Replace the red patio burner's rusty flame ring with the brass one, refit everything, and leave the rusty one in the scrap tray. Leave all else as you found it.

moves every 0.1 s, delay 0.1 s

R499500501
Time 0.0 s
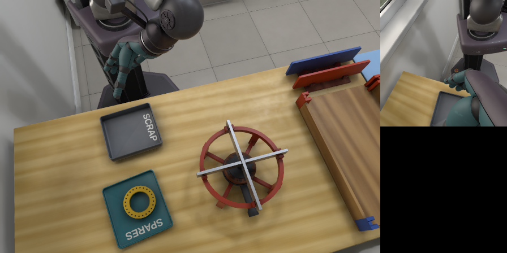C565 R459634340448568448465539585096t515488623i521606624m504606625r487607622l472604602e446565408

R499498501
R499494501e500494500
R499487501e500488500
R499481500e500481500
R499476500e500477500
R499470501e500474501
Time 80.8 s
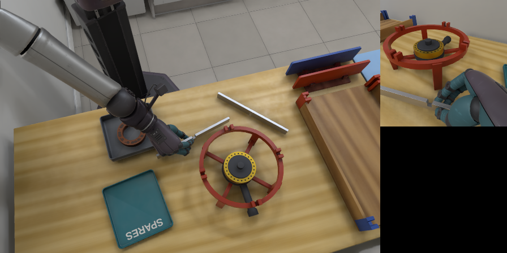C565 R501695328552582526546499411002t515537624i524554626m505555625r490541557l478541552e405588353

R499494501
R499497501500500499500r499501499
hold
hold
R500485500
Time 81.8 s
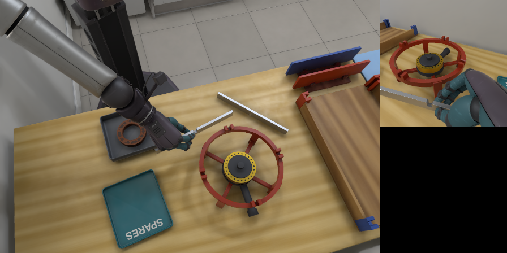C565 R503679327552581525545498411002t515537624i524554626m505555625r490542556l478542551e406571356

R528454479500506500500
R537465473500508500500
R543479468500510500500
R546491465500510500500
R546502465500510500500
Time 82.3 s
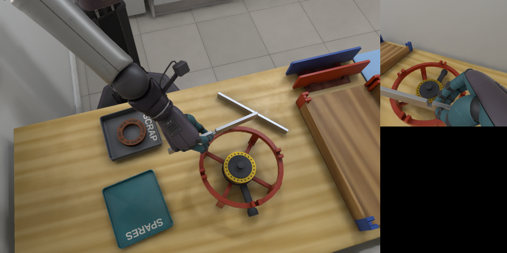C565 R515664317554582520537499407002t514537624i524554626m505555625r490542556l478542551e422558357

R542511467500510500500i497487494m500491496r500501500
R531518477500508501500
R517521487
R506516495
hold
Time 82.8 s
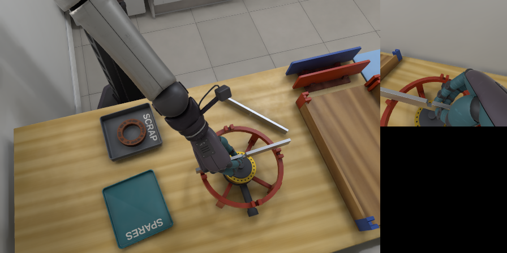C565 R532670304555582514525500403002t514537624i525553625m506555625r490543556l478542551e447561353

hold
hold
R499501501500502501500
R500503500500504502500
R500505500500504503500
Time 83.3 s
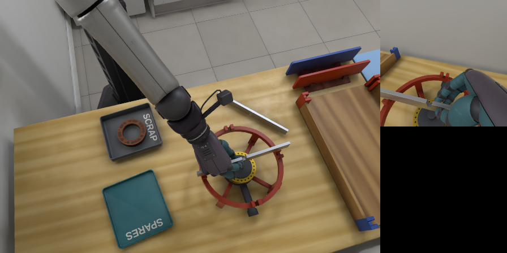C565 R532671304555583513523500403002t514537624i525553625m506555625r490543556l478542551e451561354

R501506500500503503500
R499508500
R499509501
hold
R499502501
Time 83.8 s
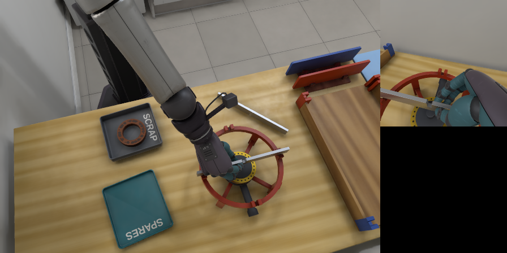C565 R533676304553584511520501402002t514537624i525553625m506555625r490543556l478542551e456562354

Rt505524490i496486494
hold
hold
R499502501
R499507501500500501500t503519493i496490496m500493497
R500507501499500507500t501506498i499496499m500498499
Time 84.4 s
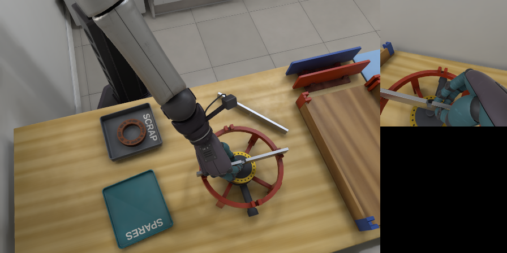C565 R533677304553584511520501402002t515537624i525553625m506555625r490543556l478542551e457562354

R502500501498500512500t500499500i501501500m500501500
R502486502498500512500t500497500i501503500m500503500
R502474504498501507500t500495500i500505500m500505500
R503465515497505500500t500489500i500514500m500511500r500498503l501498502
R505467529495511495500t500491500i499511500m500509500r500498506l500499503
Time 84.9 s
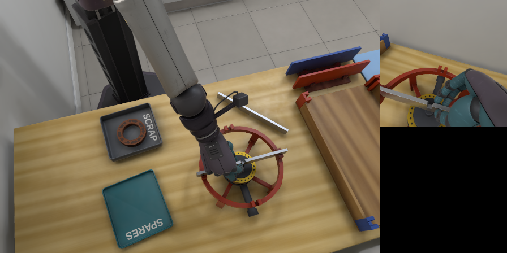C565 R533673304542590508519500402012t515532624i525558626m506560625r490543556l478542551e469553363

R510479543494515493500t500496500r500498506l500498506
R513491550493519493500r500500502
R514503554493520494500r500500502l500500503
R513509555494522496500r500500502l501500502
R513514556496522498500r500499503
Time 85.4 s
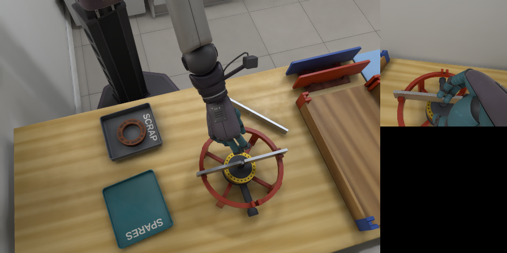C565 R538666323551586489494491401026t515526624i524568626m506567625r490541563l478539558e492546385

R514516557499523499500r500500502
R515520557502523500500r500500502l500500501
R515523555505522501500
R514531553507521502500
R513536548508520502500
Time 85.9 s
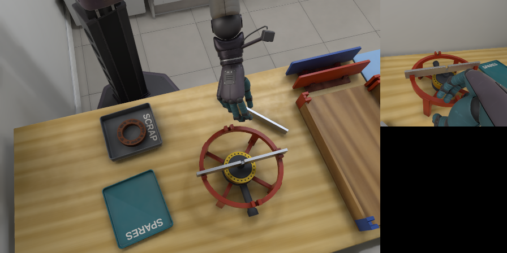C565 R545674346545585474462492408026t515526624i524568626m506567625r490540566l478539560e509552405

R509537536507515501500
R505533522505509500500
R500522510
R499511504501502500500
hold
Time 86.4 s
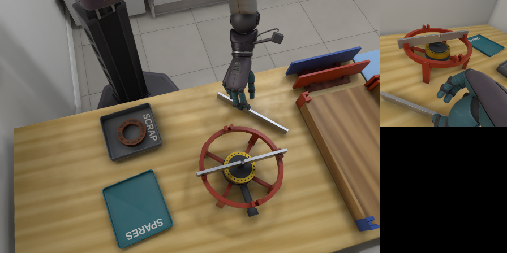C565 R548688358539588473446498416026t515526624i524568626m506567625r490540566l478539560e515562406

hold
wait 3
R498499499
hold
hold
R498507500
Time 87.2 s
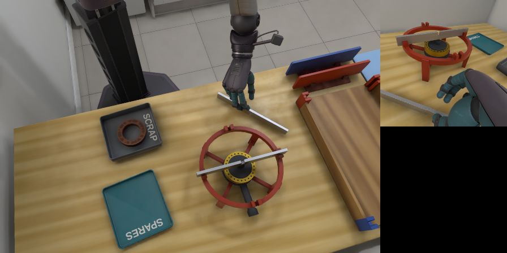C565 R548689358539588473446498416026t515526624i524568626m506567625r490540566l478539560e515562406

R498515499500499500500
R498522499
R499522499t500505500i500494500m500496500
R498520500
R498516501m500495500
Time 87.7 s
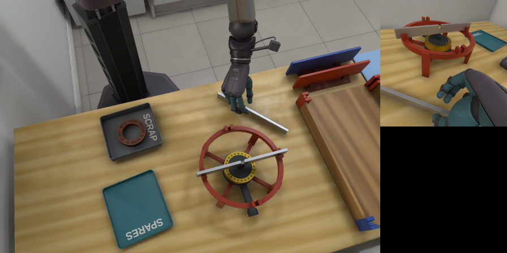C565 R548696358539588473447498416021t515529624i524565626m506565625r490540566l478539560e518569405

R499509501t501505499i499497499m500498499
R499504500t501500500i500499500m501500500
R499500500t500500501m500500501
Rt500503501i500495500m500496501
Rt500505500i500494500m500495500
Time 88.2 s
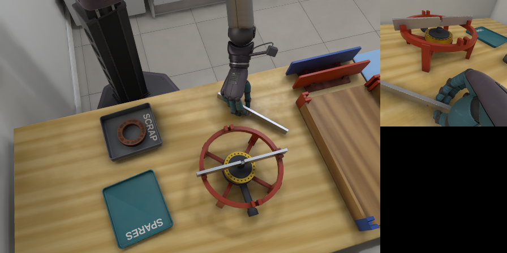C565 R548699358539588473447498415015t515532624i524561626m506563625r490540566l478539560e519571405

R499500500t500507500i500494500m500494500
Rt500506500i500494500m500494500
Rt500501500i500499500m500495500
Rt500507498i499495499m500497499
Rt501517494i498491496m499494496r500500498l501500498
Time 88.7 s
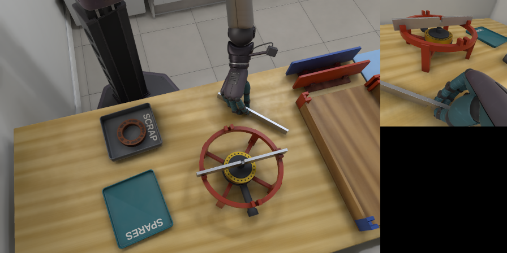C565 R548700358539588473447498416004t515536625i524555626m506555626r490540566l478539560e519571405

Rt502525490i497487495m499490494r500500497
Rt503527488i497486494m499489494r500500497l501500497
Rr500500497
R498500500500500499500t502526489i496486494r500500497l501500497
R497498501496500494500r500500497
R496496502493500489500
R497491502493499490500t503526489r500501497l500500498
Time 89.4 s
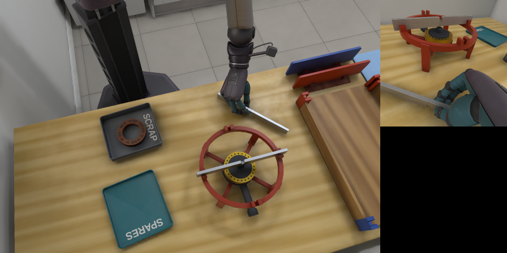C565 R548700358542586471446498416002t515538625i524555626m506555625r490540560l479539555e520573407

R498486501
R499483500
R498484500r500501498l500501499
R498489500500500499500
R498494500
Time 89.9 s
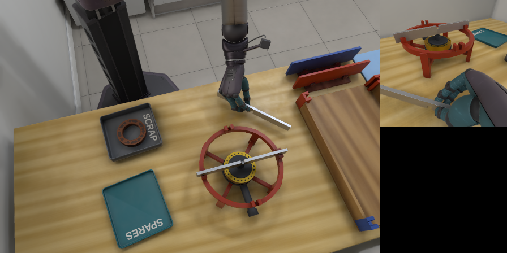C565 R548695358548582468447498415002t515538625i524555626m506555625r490541558l479540553e520570409

Rr499501499l500501499
hold
hold
R499483500
R498466498500501499500
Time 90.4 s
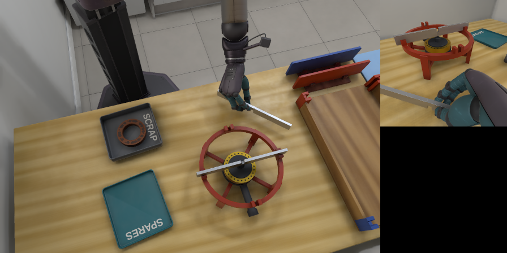C565 R548694358548581468447498415002t515538625i524555626m506555625r490542556l478541551e519568409

R497448494500503499500
R495440489500506500500
R494438480500510500500
R492442471500514500500
R490453462501519500500
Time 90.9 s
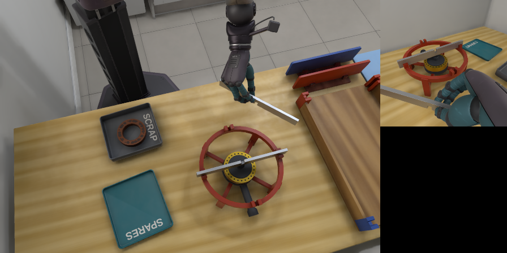C565 R546671353546581464440498420002t515538625i524555626m506555625r490542556l478541551e508548408

R489466457501521500500
R488480454501523500500
R488490453501523500500
R487496452501523500500e502520474
R487500452501523500500
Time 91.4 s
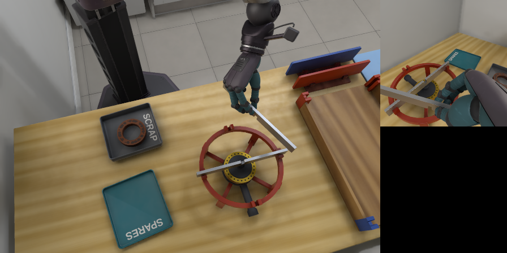C565 R542660333531582453417499444002t515538625i524555626m506555625r490542556l478541551e503548397

R488504452501523500500
R489509454501522500500
R491517465500517500500
R493521477500511500500
R496517490
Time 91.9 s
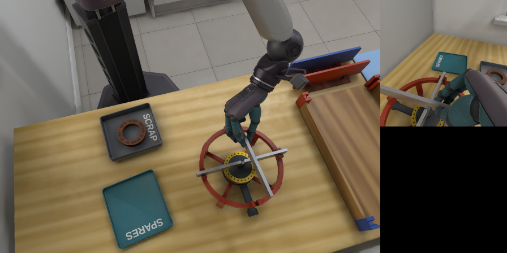C565 R537665314515584447404499472002t515538625i524555626m506555625r490542556l478541551e505562386

hold
hold
hold
R498505500499500500500
R498511499498500500500
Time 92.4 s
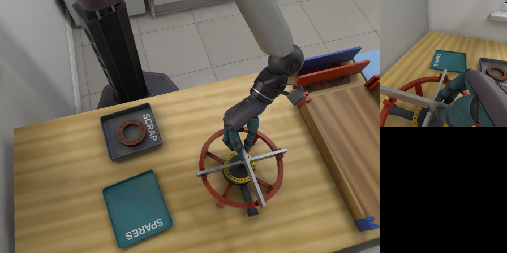C565 R537668312513584447403499475002t515538625i524555626m506555625r490542556l478541551e505564385

R498515500
R498513500
R499510500499499499500t504526489i496485494r500501500
R498509500
hold
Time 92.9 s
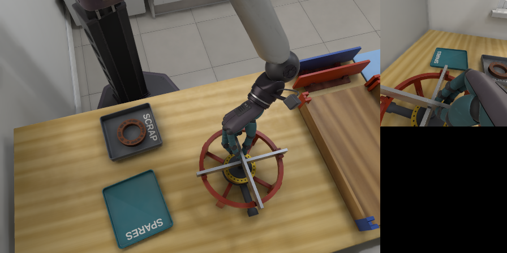C565 R536675311514583445403499474002t515538625i523555626m506555625r490543556l478541551e507569384

R498502501
hold
hold
hold
R499502500
R499507500501500500500t503520492i499488495m500492496
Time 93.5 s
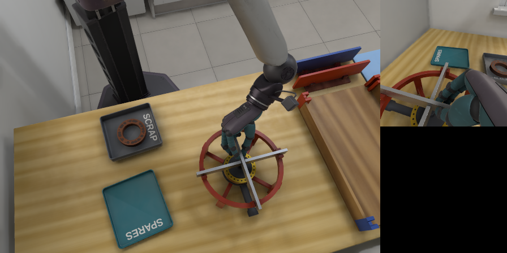C565 R536676312514582445403499474002t515538625i522555626m506555625r490543556l478541551e507570384

R499506499507500502500t501507498i500496499m500497499
R499499499513501503500t500499500i499501500m500501500
R499486499512501503500t500497500i499503500m500503500
R498474500t500500499i499500500m500500499e491483499
R493459508500500500500t500499500i500502500m500501500
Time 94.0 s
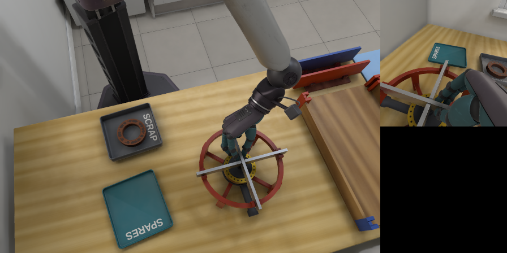C565 R536676311511589455403499475007t514535625i522557626m506557625r490543556l478541551e504569380

R486450517496499499500t500493500i499510499m500509500r500499502l500500502
R479448526494500498500t500481500i500517499m500521500
R474452531492500498500i501518499m500517500r500498506l501498505
R475464531492500498500i502511500m500510500r500499504l500499503
R479476526493500499500l500500503
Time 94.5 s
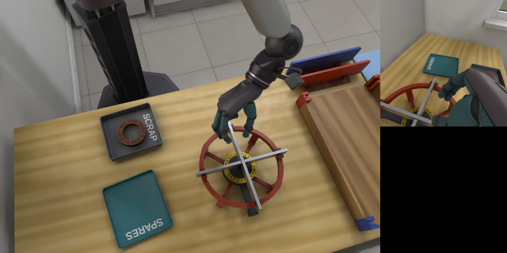C565 R531657319513586450403499474038t515520625i522572625m506574625r490541559l478540554e499551388

R487487516r500500502l500500503
Rl501500502
Rr500500502
Rr500500502l501500501
Rr500500502
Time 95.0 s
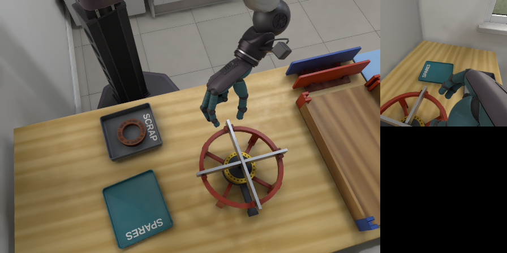C565 R526651325513583445403499474045t514517625i523577626m506577625r490541564l479540558e496543394

Rl500499501
R498499501500500499500
hold
hold
hold
hold
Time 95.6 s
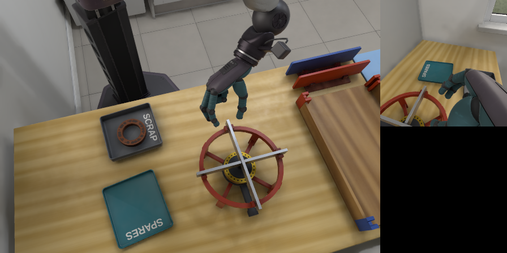C565 R525651325514583445403499474045t514516625i523577626m506577625r490541565l478539559e496543394

hold
hold
hold
hold
hold
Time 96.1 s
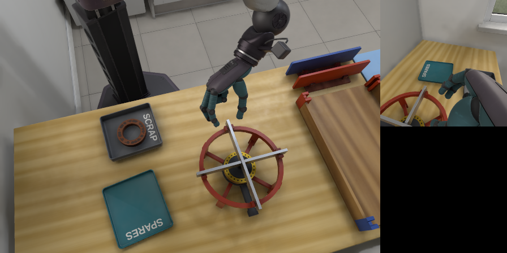C565 R525650325514583445403499474045t514516625i523577626m506577625r490541565l478539559e496543394

done
